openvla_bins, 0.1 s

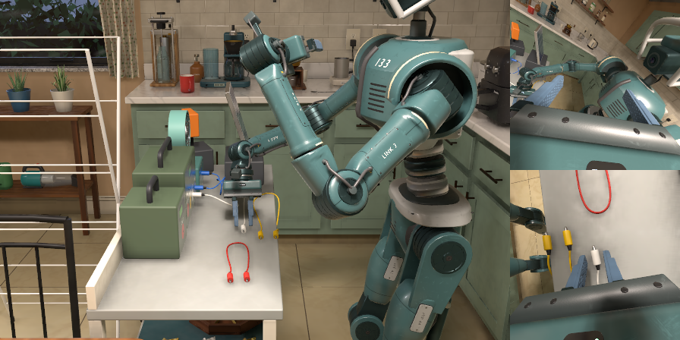R -33 152 1663, 4 99 -15, -100 3 -7, 30. L 84 -250 1258, 36 -17 92, 88 -27 -40, 110. Base. Camera 1494, 0 -95 -31

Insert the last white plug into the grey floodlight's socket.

128 131 129 128 128 128 70 128 128 128 128 128 128 255 128 128 128
